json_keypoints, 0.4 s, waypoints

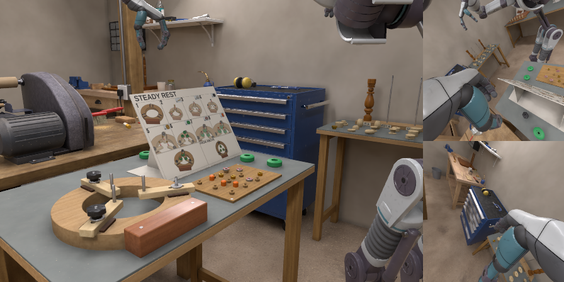R 599 53 573, 0 0 -100, 100 0 0, 119, tips 21 -14 152, 30 130 154, 6 130 155. L 420 821 427, 0 2 -100, -31 95 2, 47, tips 22 -24 153, 33 -91 154, 9 -91 155. Base. Camera -887 663 373, 97 -5 -24, -5 -100 0
{"right": {"points": [598.7, 53.4, 692.6, 529.6, 53.2, 572.4, 668.6, 53.3, 572.8], "thumb": [21.3, -13.6, 151.9], "index": [30.0, 129.6, 153.6], "middle": [5.7, 130.3, 154.5]}, "left": {"points": [420.2, 818.4, 547.5, 409.4, 852.8, 428.3, 430.1, 789.6, 426.7], "thumb": [21.5, -24.4, 153.2], "index": [33.3, -91.4, 154.5], "middle": [8.9, -91.2, 154.6]}, "base": [0.0, 0.0, 0.000]}

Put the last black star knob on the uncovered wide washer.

{"right": {"points": [598.6, 53.4, 693.0, 529.4, 53.3, 572.8, 668.4, 53.4, 573.2]}, "left": {"points": [436.9, 815.5, 531.4, 426.6, 847.1, 411.3, 449.5, 784.1, 411.5], "thumb": [21.4, -24.5, 153.2], "index": [33.3, -91.5, 154.5], "middle": [8.4, -91.1, 154.2]}}
